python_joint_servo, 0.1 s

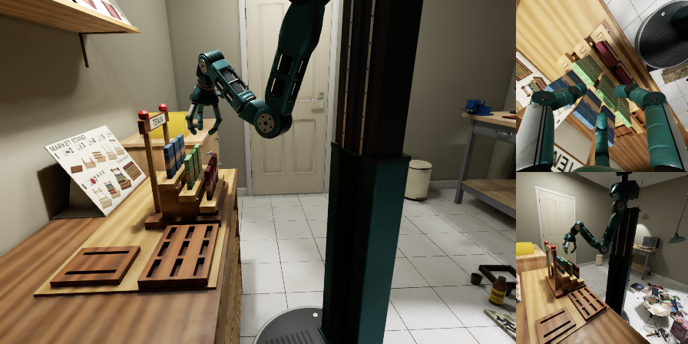R joints 46 11 125 -23 -92 -149, 329 -319 291, 14 -12 -98, -8 99 -14, 50, tips 0 -35 153, 26 15 152, -31 18 152. Torso joints 837. Base. Camera 418 712 472, -25 -91 -32, -96 28 -3
arm.servo_j([0.806, 0.192, 2.188, -0.401, -1.614, -2.604])
arm.gripper.move(0.050)
arm.move_thumb(0.000, -0.035, 0.153)
arm.move_index(0.026, 0.015, 0.152)
arm.move_middle(-0.031, 0.018, 0.152)
torso.move(0.837)
base.move(0.000, 0.000, 0.000)

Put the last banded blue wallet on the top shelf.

arm.servo_j([0.908, 0.093, 2.307, -0.400, -1.579, -2.593])
